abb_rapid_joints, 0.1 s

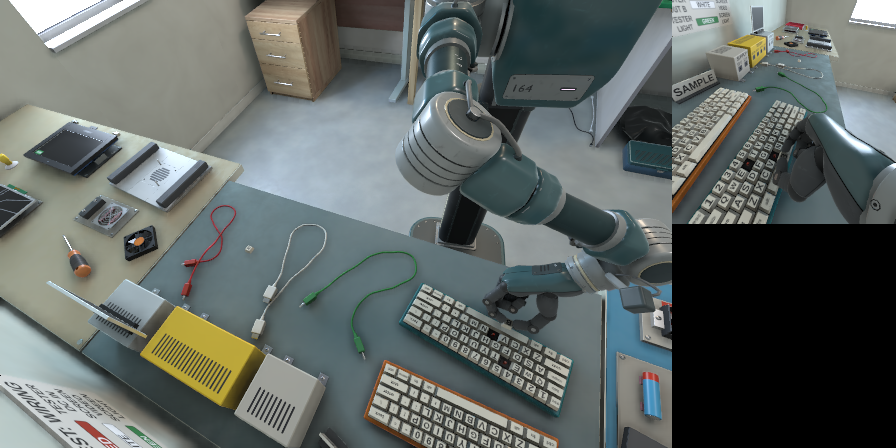R joints 92 2 -117 93 -102 108 28, 497 -8 52, 47 -15 -87, -29 -96 0, 2, tips 18 33 107, 18 57 109, 7 43 71, -10 41 63, -21 39 57. Torso joints 657. Base. Camera 727 -189 629, -55 -23 -80, -24 96 -12
MoveAbsJ [91.8,2.4,-116.7,93.0,-101.9,108.0,28.3], vmax, fine, tool0;
g_MoveTo 2.5;
Set_thumb [17.6,32.9,106.9];
Set_index [18.3,57.4,108.6];
Set_middle [6.7,43.2,70.6];
Set_ring [-9.6,41.0,62.5];
Set_little [-21.4,39.5,57.0];
Set_torso [656.6];
Set_base [0.0,0.0,0.0];

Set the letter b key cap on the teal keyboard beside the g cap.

MoveAbsJ [90.6,3.9,-117.5,89.8,-102.0,106.6,26.3], vmax, fine, tool0;
g_MoveTo 0.0;
Set_thumb [17.6,34.9,106.0];
Set_index [18.4,55.3,107.6];
Set_middle [6.7,43.2,70.5];
Set_ring [-9.6,41.0,62.3];
Set_little [-21.1,39.5,57.5];
Set_base [0.0,0.1,0.0];
